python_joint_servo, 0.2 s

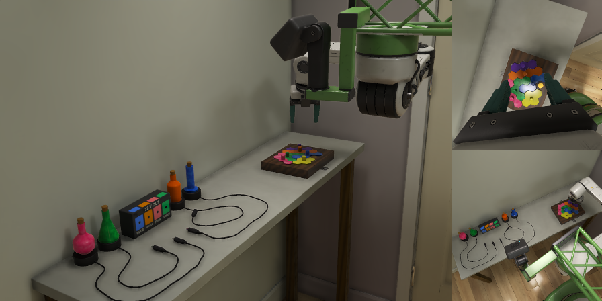R joints 101 92 -87 104 -107 86 73, 650 -405 963, 13 -33 -94, -94 -35 -1, 70. Torso joints 366. Base. Camera 142 1310 1484, 40 -85 -34, -91 -42 -4
arm.servo_j([1.771, 1.600, -1.522, 1.817, -1.871, 1.496, 1.269])
arm.gripper.move(0.070)
torso.move(0.366)
base.move(0.000, 0.000, 0.000)

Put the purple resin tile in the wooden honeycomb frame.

arm.servo_j([1.771, 1.601, -1.521, 1.819, -1.867, 1.500, 1.271])
